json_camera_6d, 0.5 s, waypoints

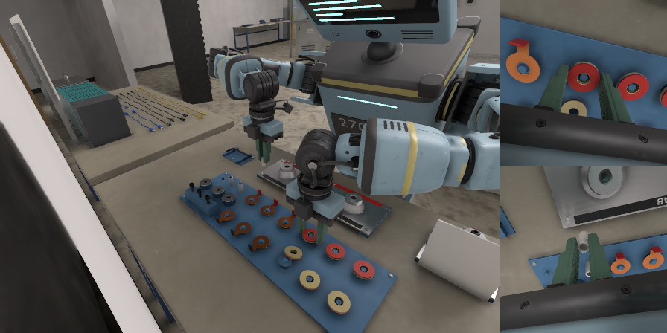R 41 -29 738, 6 83 55, 67 37 -64, 13. L 138 149 561, 8 84 54, 67 36 -65, 37. Base. Camera 1347, -7 -84 -54
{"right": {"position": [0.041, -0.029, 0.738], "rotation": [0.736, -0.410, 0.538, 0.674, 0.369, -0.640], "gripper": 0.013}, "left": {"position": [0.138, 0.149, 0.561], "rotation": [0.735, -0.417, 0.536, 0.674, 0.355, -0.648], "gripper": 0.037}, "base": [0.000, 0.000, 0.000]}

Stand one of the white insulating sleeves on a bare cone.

{"right": {"position": [0.093, -0.027, 0.734], "rotation": [0.735, -0.416, 0.536, 0.675, 0.365, -0.642], "gripper": 0.009}, "left": {"position": [0.138, 0.149, 0.561], "rotation": [0.735, -0.417, 0.535, 0.674, 0.355, -0.648], "gripper": 0.032}, "base": [0.000, 0.000, 0.000]}
